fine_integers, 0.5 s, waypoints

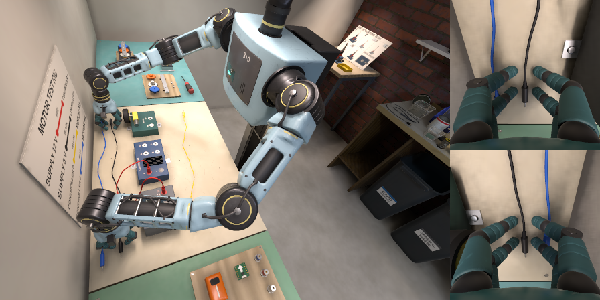R 551 -265 15, 0 3 -100, 100 0 0, 18, tips 19 -17 131, 19 17 131, -19 17 131, -19 -17 131. L 538 254 16, 0 -3 -100, -100 0 0, 21, tips 18 19 131, 19 -18 131, -19 -20 131, -19 19 131. Base. Camera 422 521 703, -36 -57 -74, -92 35 18
55091,-26491,1526,-22066,-22005,-316,1803,1868,-1725,13095,1857,1698,13106,-1857,1695,13069,-1857,-1724,13072,53778,25430,1572,22024,-22089,350,2073,1838,1861,13108,1857,-1832,13137,-1857,-1951,13131,-1857,1905,13125,0,0,0

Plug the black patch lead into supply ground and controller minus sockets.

55109,-26486,1463,-22058,-21989,-320,410,1869,-898,13101,1857,923,13112,-1857,1139,13076,-1857,-1167,13076,53760,25437,1415,21997,-22061,349,562,1837,1031,13112,1857,-898,13146,-1857,-1177,13157,-1857,1094,13143,-22,4,0
